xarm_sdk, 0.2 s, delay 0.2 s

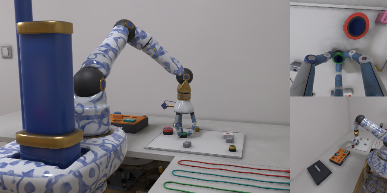R 467 -240 32, -1 1 -100, 88 -47 -1, 30, tips 0 -22 147, 19 11 147, -21 12 147. Base. Camera -862 -522 401, 93 32 -15, 33 -94 -1
arm.set_servo_cartesian([467.3, -240.3, 32.4, -179.2, -0.2, 62.2])
arm.set_gripper_position(178)
arm.move_thumb(0.0, -22.4, 147.0)
arm.move_index(19.5, 11.3, 146.9)
arm.move_middle(-20.6, 11.9, 146.7)
base.move(0.0, 0.0, 0.0)

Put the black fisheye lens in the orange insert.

arm.set_servo_cartesian([480.3, -212.6, 63.2, -179.2, -0.3, 62.0])
arm.set_gripper_position(88)
arm.move_thumb(0.0, -18.0, 145.0)
arm.move_index(15.3, 8.9, 144.6)
arm.move_middle(-15.8, 8.9, 144.8)
base.move(0.2, -0.2, 0.0)
